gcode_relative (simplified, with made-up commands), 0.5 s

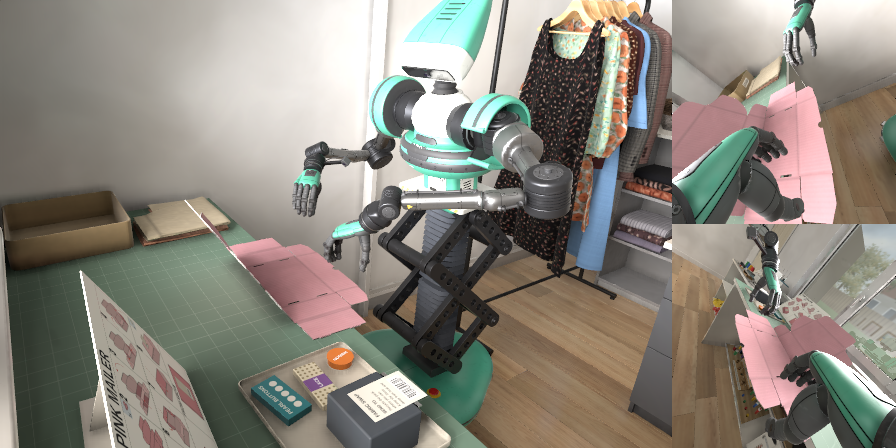R 375 -192 857, 23 24 -94, 62 71 33, 60, tips 15 11 124, 21 83 126, 4 88 125, -13 87 122, -27 91 108. L 455 142 856, 3 -5 -100, -35 93 -5, 65, tips 15 -5 124, 21 -83 125, 4 -87 125, -13 -88 122, -27 -84 109. Base. Camera 1115 1079 1440, -51 -77 -39, -84 54 3

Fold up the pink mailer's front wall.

T1 G91 G1 X18.7 Y98.6 Z-17.9 A9.9 B-8.2 C-5.9 S39.8
T1 M100 (thumb) 0.5 7.3 -1.1
T1 M100 (index) 0.1 -6.5 -0.5
T1 M100 (middle) -0.1 -4.1 -0.4
T1 M100 (ring) 0.0 -2.9 0.0
T1 M100 (little) 0.1 -5.4 0.1
T2 G91 G1 X87.3 Y-57.7 Z-7.4 A2.0 B1.0 C-12.7 S46.4
T2 M100 (thumb) -0.1 -5.6 0.0
T2 M100 (index) 0.0 2.9 0.0
T2 M100 (middle) 0.1 3.6 0.1
T2 M100 (ring) 0.0 2.8 0.0
T2 M100 (little) 0.0 3.8 -0.1
